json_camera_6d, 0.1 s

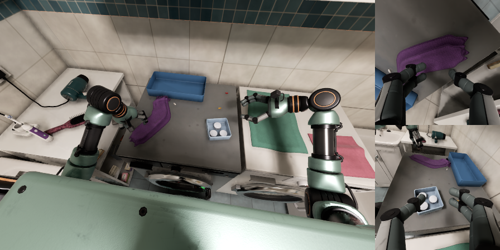R 239 -65 573, -80 4 61, 22 -91 35, 46, tips 0 -32 145, 12 30 147, -12 30 147. L -236 -6 644, 8 31 95, -88 47 -8, 43, tips 0 31 146, 12 -30 147, -12 -30 147. Base. Head 9 57. Camera 1482, 0 -54 -84
{"right": {"position": [0.239, -0.065, 0.573], "rotation": [-0.565, -0.412, -0.715, 0.220, -0.910, 0.351], "gripper": 0.046, "thumb": [0.000, -0.032, 0.145], "index": [0.012, 0.030, 0.147], "middle": [-0.012, 0.030, 0.147]}, "left": {"position": [-0.236, -0.006, 0.644], "rotation": [0.466, 0.829, -0.310, -0.881, 0.466, -0.078], "gripper": 0.043, "thumb": [0.000, 0.031, 0.146], "index": [0.012, -0.030, 0.147], "middle": [-0.012, -0.030, 0.147]}, "base": [0.000, 0.000, 0.000], "head": [0.149, 1.001]}

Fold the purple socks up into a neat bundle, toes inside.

{"right": {"position": [0.239, -0.065, 0.573], "rotation": [-0.565, -0.413, -0.715, 0.221, -0.910, 0.351], "gripper": 0.046, "thumb": [0.000, -0.032, 0.145], "index": [0.012, 0.031, 0.147], "middle": [-0.012, 0.031, 0.147]}, "left": {"position": [-0.257, 0.029, 0.616], "rotation": [0.512, 0.791, -0.334, -0.858, 0.490, -0.156], "gripper": 0.043, "thumb": [0.000, 0.031, 0.146], "index": [0.012, -0.030, 0.147], "middle": [-0.012, -0.030, 0.146]}, "base": [0.000, 0.000, 0.000], "head": [0.147, 1.000]}
